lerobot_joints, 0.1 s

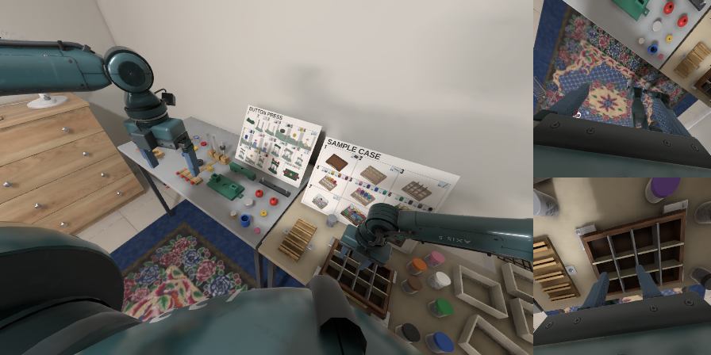R joints 84 38 -117 106 -105 62 -88, 400 -165 856, 0 0 -100, -34 -94 0, 48. L joints -26 114 32 117 111 -83 38, 373 339 1128, 0 0 -100, 0 -100 0, 110. Torso joints 473. Base. Head 16 43. Camera 109 23 1406, 71 20 -68, 28 -96 0
{"right_j1.pos": 83.5, "right_j2.pos": 38.5, "right_j3.pos": -117.0, "right_j4.pos": 105.6, "right_j5.pos": -104.6, "right_j6.pos": 62.0, "right_j7.pos": -88.2, "right_grip.pos": 44, "left_j1.pos": -25.9, "left_j2.pos": 114.5, "left_j3.pos": 31.7, "left_j4.pos": 117.2, "left_j5.pos": 111.2, "left_j6.pos": -83.2, "left_j7.pos": 37.9, "left_grip.pos": 100, "t1.pos": 472.5, "forward.pos": 0.0, "left.pos": 0.0, "turn_left.pos": 0.0, "pan.pos": 16.1, "tilt.pos": 42.7}

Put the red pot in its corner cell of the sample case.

{"right_j1.pos": 86.9, "right_j2.pos": 47.8, "right_j3.pos": -117.3, "right_j4.pos": 112.1, "right_j5.pos": -103.9, "right_j6.pos": 63.9, "right_j7.pos": -89.0, "right_grip.pos": 44, "left_j1.pos": -25.9, "left_j2.pos": 114.5, "left_j3.pos": 31.8, "left_j4.pos": 117.2, "left_j5.pos": 111.2, "left_j6.pos": -83.3, "left_j7.pos": 38.0, "left_grip.pos": 100, "t1.pos": 472.4, "forward.pos": -0.1, "left.pos": 0.0, "turn_left.pos": 0.0, "pan.pos": 16.1, "tilt.pos": 42.7}
